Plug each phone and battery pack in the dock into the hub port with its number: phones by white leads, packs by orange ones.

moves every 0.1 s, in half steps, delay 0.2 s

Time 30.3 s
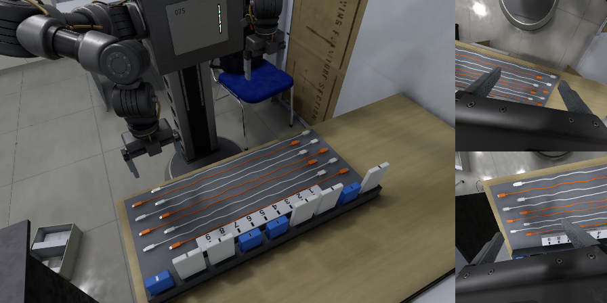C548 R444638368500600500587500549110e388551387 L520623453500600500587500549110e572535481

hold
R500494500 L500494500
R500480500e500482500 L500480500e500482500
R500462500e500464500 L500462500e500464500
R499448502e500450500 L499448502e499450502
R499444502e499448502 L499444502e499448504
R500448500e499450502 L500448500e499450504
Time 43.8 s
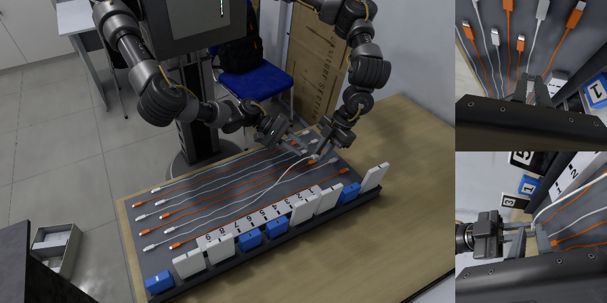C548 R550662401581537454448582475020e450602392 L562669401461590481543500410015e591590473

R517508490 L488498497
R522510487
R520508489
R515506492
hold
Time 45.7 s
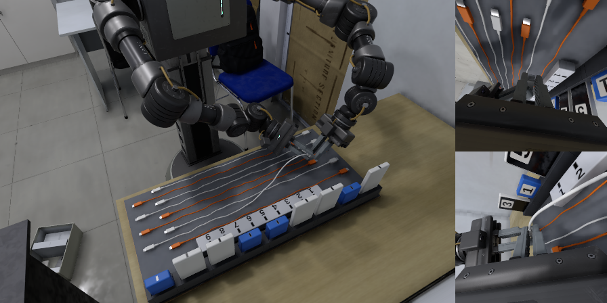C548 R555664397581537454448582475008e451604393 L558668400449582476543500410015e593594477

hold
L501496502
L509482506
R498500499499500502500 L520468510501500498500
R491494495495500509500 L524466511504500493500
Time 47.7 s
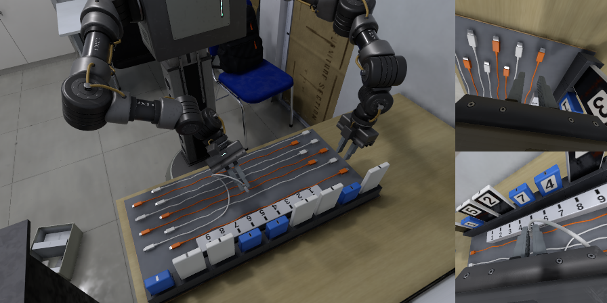C548 R500663364549562439413527458008e413589376 L583670402485599493543500410025e585583465

R432526407486500529500 L523540498509500482500
R449528406486500527500 L519540499507500483500
R474528419491500518500 L513536499505500489500
R496522439 L508530500
R504512468 L504516499
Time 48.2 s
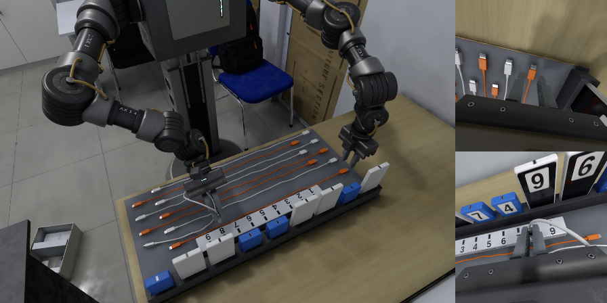C548 R483668342534565432410502457008e405585375 L589680401499600500543500410025e574588456

R503504490
hold
hold
L500500500
hold
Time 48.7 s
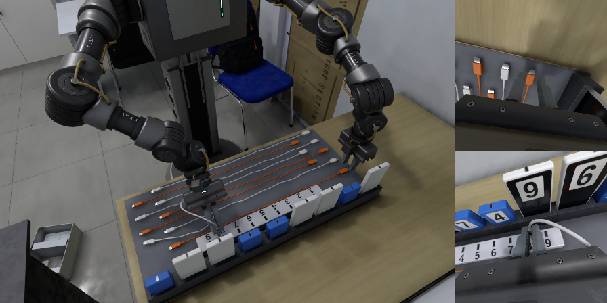C548 R483670336533565431410501457008e406585375 L590683401500600500543500410025e570591454

hold
R486504490 L500512500
R472508480499500502500 L500522500
R467512475 L498530499
R476514481 L499524498498502499500
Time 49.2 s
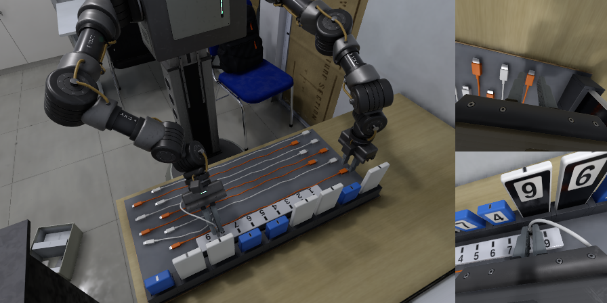C548 R481671335533565431410500457008e406585375 L590684401500600500543500410025e569591454

R486514490 L500518500e496512501
R496512499 L502510501500500500475e498502501
R501510502 Le493500496
R500510500 L500500500500500500500
R499516498
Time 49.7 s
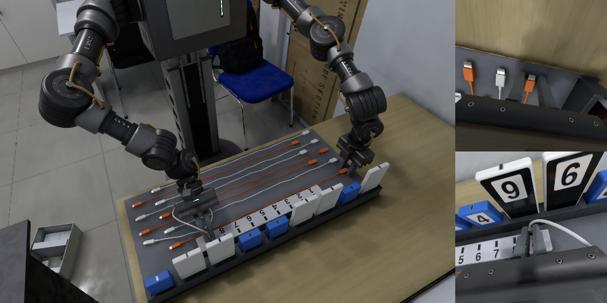C548 R477674332533565431410500457008e402586375 L590689401500600500543500410025e566595453

R500522500
R500530500
R501534498
R501528498
hold
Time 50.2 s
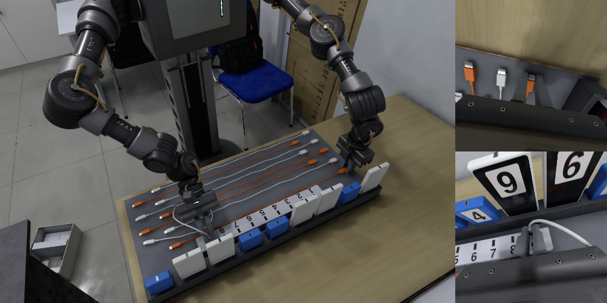C548 R477677332533564430410500457008e403589376 L590689401500600500543500410015e566595453

hold
hold
hold
R500514500e506498500
R500502500504500501512e502492499
R500500500
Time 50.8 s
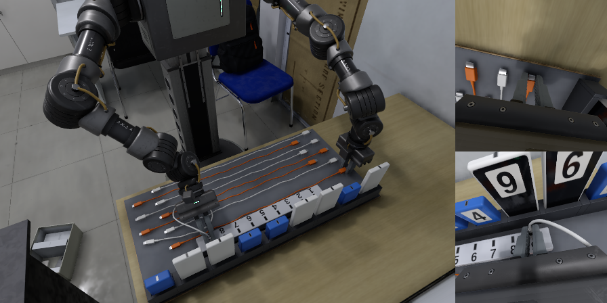C548 R477677332533563430410500457008e404589376 L590689402500600499543500410015e566595453

hold
hold
R499496504
R491484516
R487468534
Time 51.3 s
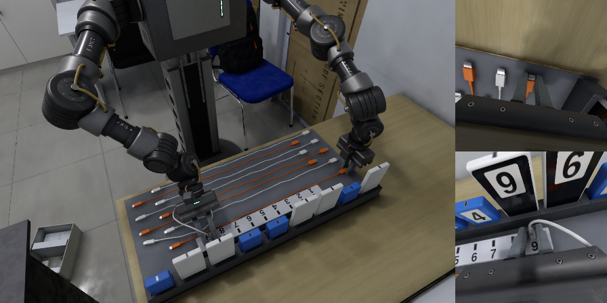C548 R477677332533565431410500457020e404588375 L590689401500600500543500410015e566595453

R499458558505500491500
R523454577510500480500 L500498500
R548462585513500474500e496496499 L498484501
R567468588514500473500e519504499 L495466503499500502500
R579476585513500474500e539514502 L495458505496500507500
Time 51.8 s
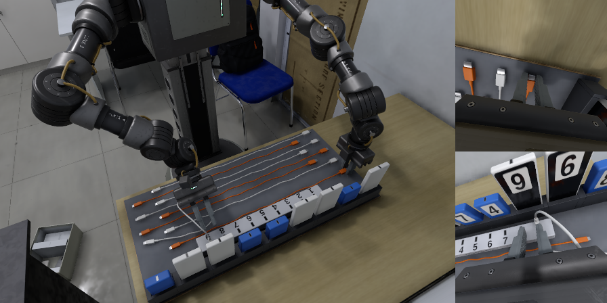C548 R477669342537565433410507457020e398585375 L590689401500600500543500410015e566595453

R585480585511500476500e547522502 L492458506494500515500
R587484579510500480500e559526505 L487464509491500518500
R589486578510498480500e562528508 L483466510490500520500
R590486574509500482500e567532512 L482470512490500520500
R590488574509500482500e570532517 L480472511490500520500
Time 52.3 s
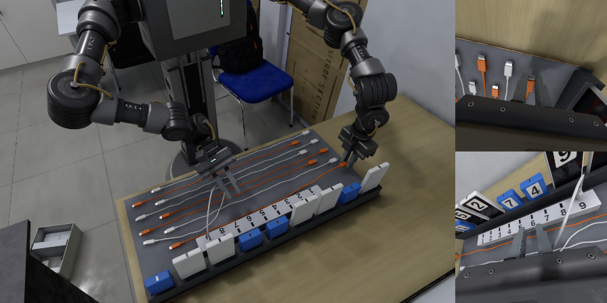C548 R496663363550562439414530459020e407588376 L588680402492600496543500410015e578588459

R594490575509500482500e575532520 L478474511490500520500e539502541
R592492572510500480500e574530524 L478476511490500520500
R595492571510500480500e576528526 L478480513490500520500
R594494568509500482500e577522529 L477482510490500520500
R595494569509500482500e580518534 L477484510490500520500
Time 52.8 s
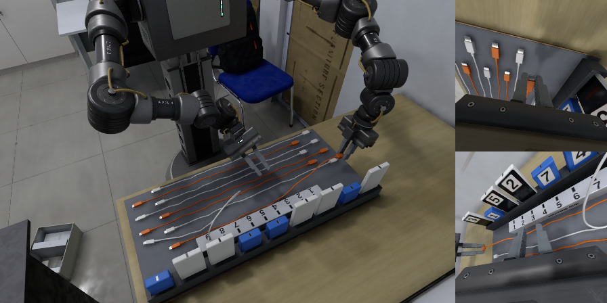C548 R519661381560557444420547462020e425596380 L583673405476596488543500410015e589586470

R596496567510500480500e581514538 L477484508491500518500
R598500566510500478500 L477488508490500520500
R599502562511498476500 L478490506490500520500
R599504555512498472500 L482492506490500520500
R596506551512500470500 L482494504493500519500
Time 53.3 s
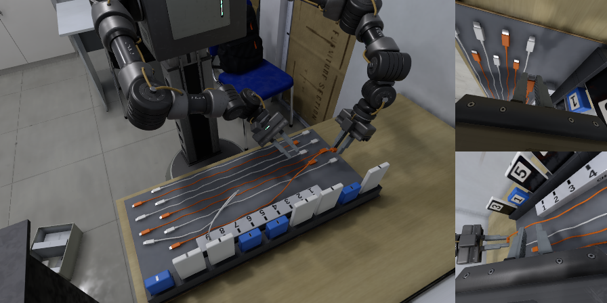C548 R544660397569551448429562467020e445601389 L578669407461590481543499410015e595588479

R580510534514500471500 L485496500494500515500
R558514515513500474500 L486496498495500511500
R541516494509500484500
R533514484
R526510482
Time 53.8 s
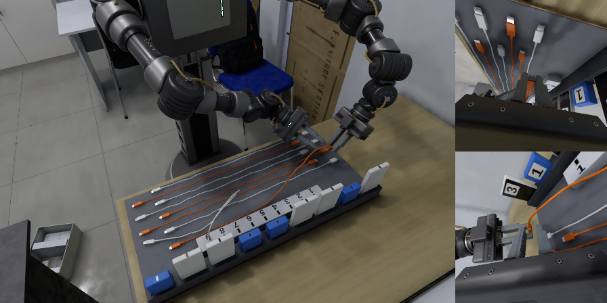C548 R565662407579539453446580475020e461604400 L574668408449582475543500410015e597592483

R518508488
R507506496
hold
hold
hold
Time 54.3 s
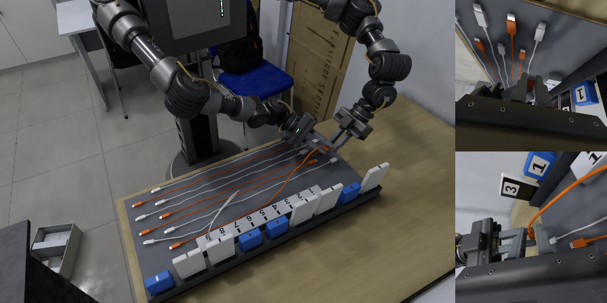C548 R571665404580537454448582476020e464607404 L573668408448582475543500410015e598592483

R501498498498500499480
hold
R500500500
R498502499
L499498502500500500510
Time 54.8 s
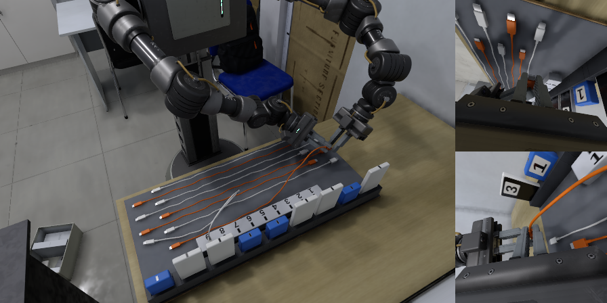C548 R571664404581537453448582475008e464607404 L573668408448582475543500410015e597592483

hold
hold
L500498500
hold
hold
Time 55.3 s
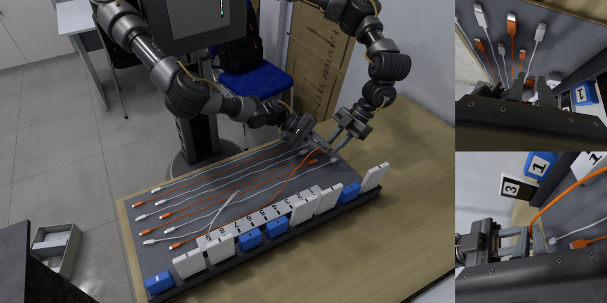C548 R571665404580537453448582475008e464607404 L573668408448582475543500410025e598592484

L505492503
L516474509
R494496498498500506500 L522464512501500496500
R485492494493500517500 L516470510505500491500
R462488479487500526500 L508482508508500486500
R433486463483500533500e460472454 L502490507509500482500
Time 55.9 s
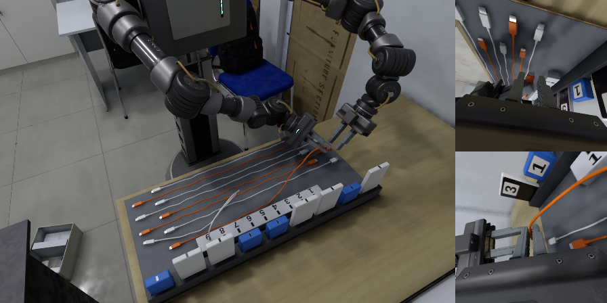C548 R571665404580538453447581475008e464606404 L576664409449582475543500410025e599589485

R408488449482500535500e443472443 L497496503510500480500
R395490443485500533500e431478442 L493500504509500482500
R390494440486500529500 L489506503509500482500
R391496436486500527500 L486512505509500482500
R391500434489500526500 L482518504509500482500
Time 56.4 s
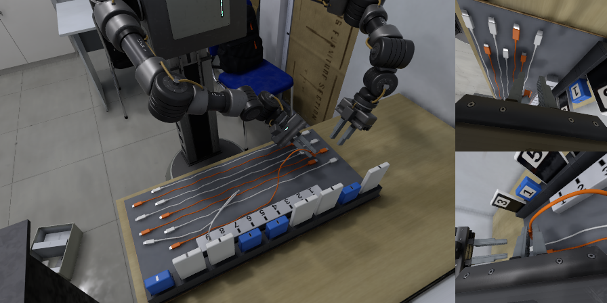C548 R554662395569551448429561466008e453601393 L577662411461590481543500410025e599585483

R390504431489500526500 L482522504509500482500
R392506430489500524500 L479524503509500482500
R393506428487500524500e428478468 L479526503509500482500e477490469
R397508427489502524500e433474472 L479530501509500482500e476488465
R400508424489502526500e440472478 L479532501509500482500
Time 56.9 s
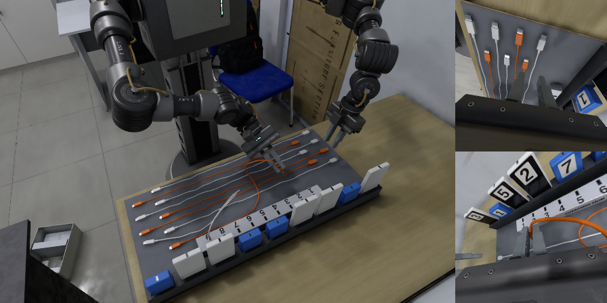C548 R527662379557559443418541460008e433598382 L573666411476596488543500410025e596585478

R404512418488500528500 L479536501509500482500
R407516413486500527500 L481538501509500482500
R419522408486500529500 L485538500509500484500
R432526399484500529500 L487540501509500484500
R457528406487500524500 L489540501507500488500
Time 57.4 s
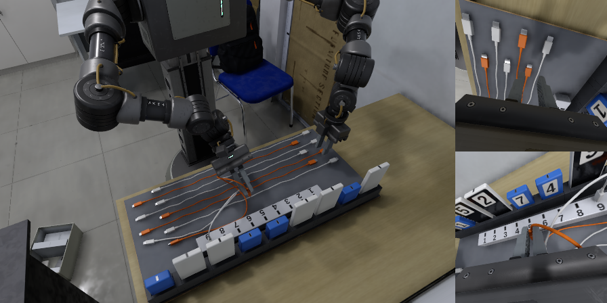C548 R502664360543564436411518457008e417591377 L568674412491600496543500410025e589585469

R483526423 L493536502
R501518451e512496501 L498524501
R504508478 L499512502
hold
hold
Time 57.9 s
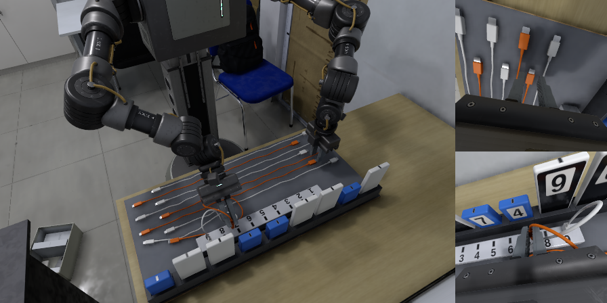C548 R493670340533565431410500457008e415589376 L565683412500600501543501410025e583590464

hold
R486504492 L501510498
R473508485 L502520499
R470512482 L500526500498500499500
R476512487 L498520499
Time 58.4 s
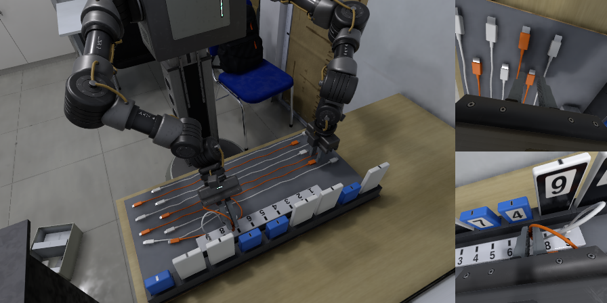C548 R492671339533564431410501457008e415588376 L565684412500600500543500410025e582590464

R488512493 L498514501
R494512498 L502510501500502500475
R500510500
R500510500 L500502500
R500514500
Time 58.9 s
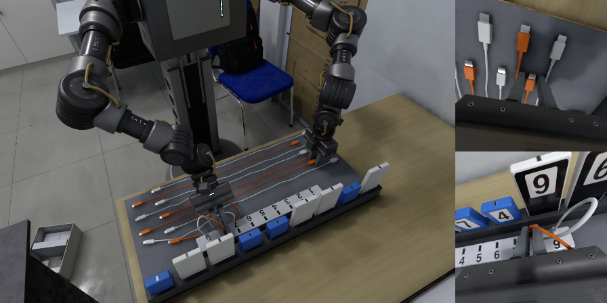C548 R487674336533564431410501457008e411589376 L565689412500600500543500410022e582593464

R500522500
R500530500
R501536498 L501500498
R501530498
R501530498503500503500
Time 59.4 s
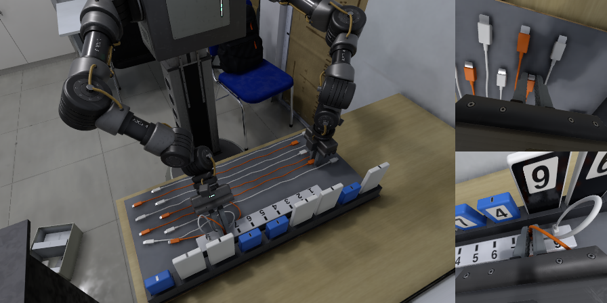C548 R487676336534563430410500457008e412591376 L565689412500600499542500409015e581593464

hold
hold
hold
hold
hold
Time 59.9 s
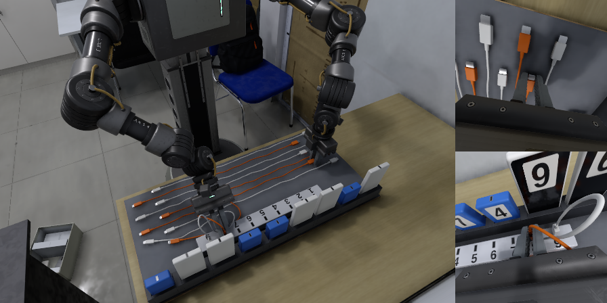C548 R487676336533563430409500458008e412591377 L565689412500600499542499409015e581593464

L504504493
L505506491
hold
hold
hold
R501534498
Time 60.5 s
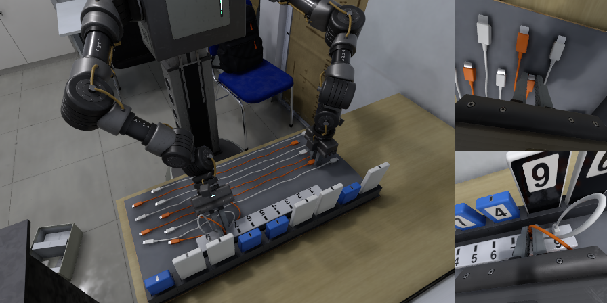C548 R487676336533563430409500458008e412591377 L565689412500600499543499409015e581594464

R501538498
hold
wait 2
R500520500
R500504500505498503512
R500500500
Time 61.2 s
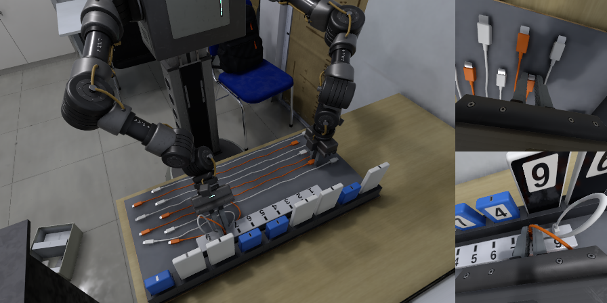C548 R487676336533562429409500458008e412592377 L565689412500600499543499409015e581594464

L501502496
hold
R499496504
R491484516
R486470536502500499500
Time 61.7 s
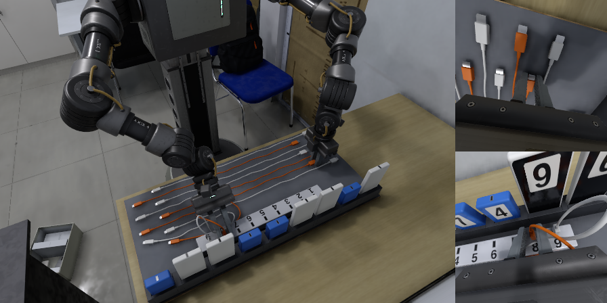C548 R488676336533564431410500457020e412591376 L566689411500600500543500410015e581593464

R492458560507500489500e469478494
R508454579510500478500e468484496
R531460593514500471500e482498499
R547468602515500469500e499510502
R562474601514500471500
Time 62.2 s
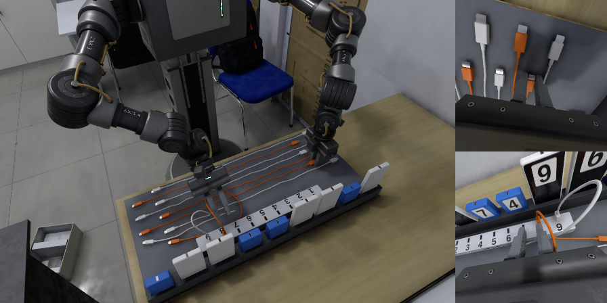C548 R487668349539564434410510457020e406587375 L566689411500600500543500410015e581593464

R566478601514500473500
R573482598513500474500
R574486596513500474500 L500498500
R576488595513500476500e562532515 L496476499499500504500
R579488593513500476500 L494450500495500509500
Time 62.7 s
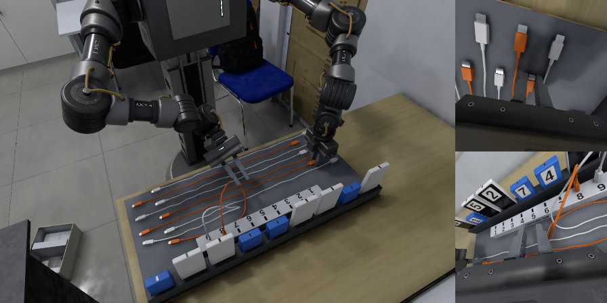C548 R503662374554560441416536460020e411593377 L566689411500600500543500409015e581593464

R583490593511500476500 L487438501490498520500
R583492591511500474500 L482442504486500527500
R586496589512500472500 L477450502485500533500
R587498583514500471500 L473456501484500535500
R588504575515500469500 L471464500484500535500
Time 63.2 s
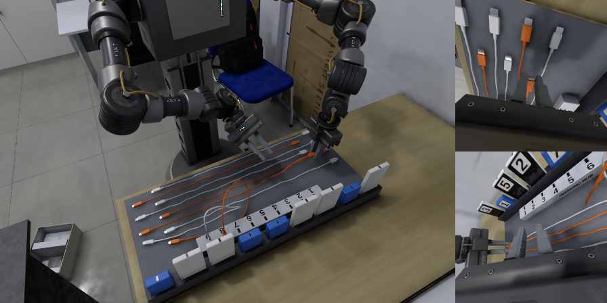C548 R523660396566553446426557465020e429599381 L563677411486599493543499410015e588589469

R584508564517498467500 L469470498482500535500e533508548
R568512541515498467500 L469476498482500535500
R547512519514500473500 L470482496483500533500
R527510501509500484500 L476488496486500527500
R518508494504500493500 L481494495490500520500
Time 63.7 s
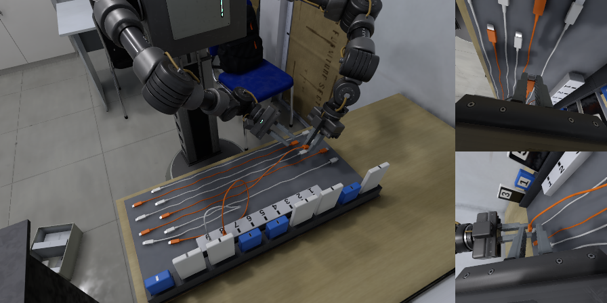C548 R543662411579540453444578473020e456593392 L556669411458589480543500410015e597590482

R516508488 L488498497495500511500
R520510489 L494500498
R520508489
R515508492
R507504496
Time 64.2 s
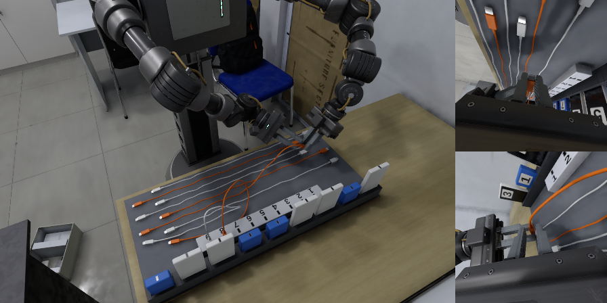C548 R548664409581537454448582475020e460594395 L552668410448582475543500410015e599594487

hold
R500498500
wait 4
L499498504
L497498505
hold
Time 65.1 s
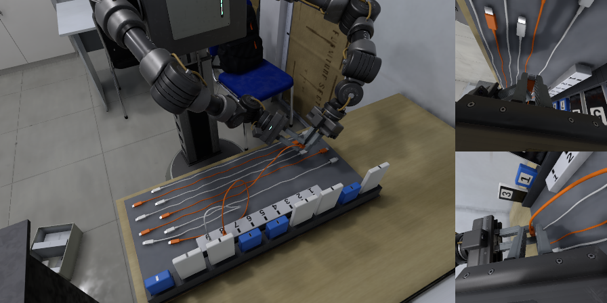C548 R550664408581537454448582475020e460595396 L552668410448582475543500410015e599594487

hold
hold
R500500500500500500480
hold
L500498500
hold
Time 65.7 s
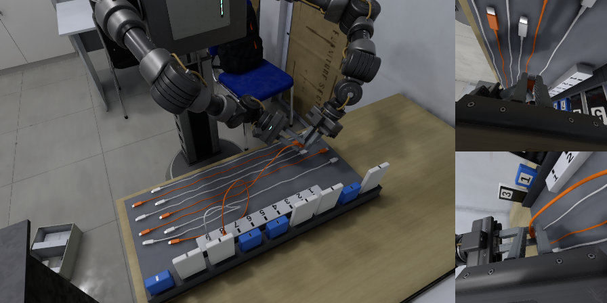C548 R550664408581537454448582475013e460595396 L552668411448582475543500410015e599594487

L500500500500500500510
hold
hold
hold
L502496501
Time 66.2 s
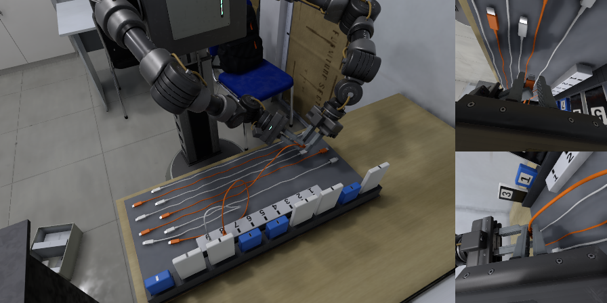C548 R550664408581537454448582475008e460596396 L552668411448582475543500410025e599594487

L511482505
R499500498499500502500 L520466510
R497496489495500509500 L526466511504500493500
R494490478490500520500 L526476511508500486500
R477486461486500529500 L527486507510500480500
R458488447485500533500 L532494504510500478500
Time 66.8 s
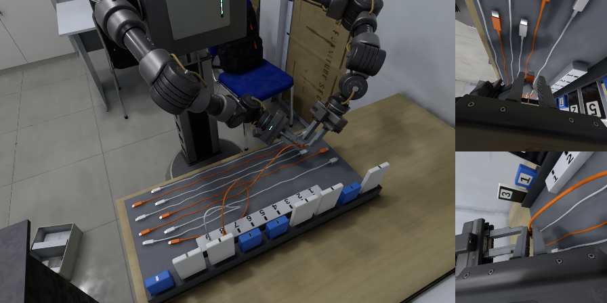C548 R550664408580538453446580474008e459596395 L556663412449583475543500410025e601591489

R436490437483500533500e432502461 L536500504511500480500
R424492430482500535500e429500462 L541506503511500480500
R414494427482500535500 L543514503510500480500
R410498424485500533500 L547520502510500478500
R409504424485500531500 L546526500510500478500
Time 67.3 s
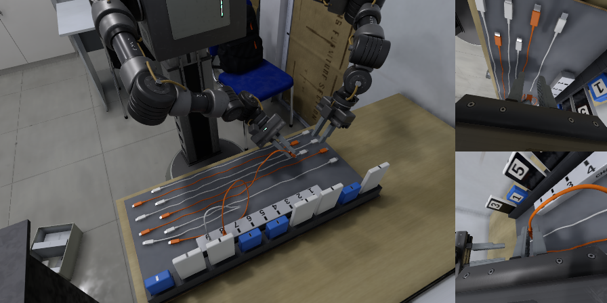C548 R538662395568552447428559465008e444597386 L564662414464592483543500410025e600584484

R412508420485500531500 L544530499510500480500
R414510419485502531500 L544534499510500480500
R419512416485502533500e461478481 L543536501511500480500
R426516412483500533500 L537538500510500478500
R435520404482500535500 L533540499510500478500
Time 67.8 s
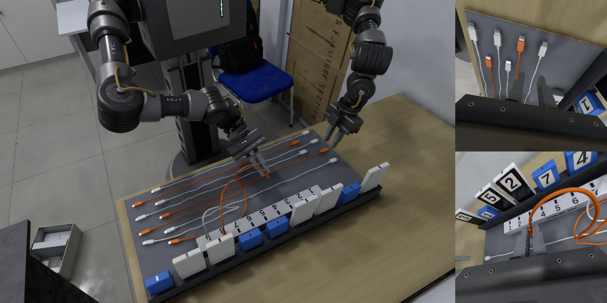C548 R516662376552561440415533459008e427596380 L575669414481598491543500410025e596583478

R452528400485500531500 L527544499510500480500
R472530402486500527500 L523544498509500482500
R493528419491500516500 L517540498
R507522442 L510534501
R508510469 L504520501
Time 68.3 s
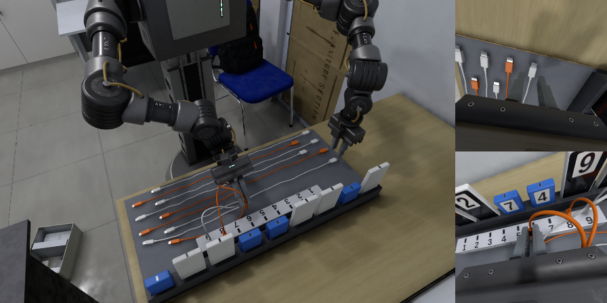C548 R502668353535565432410503457008e423590378 L583679413498600499543500410025e589586470

hold
R500498500
hold
hold
R488502493 L500512500
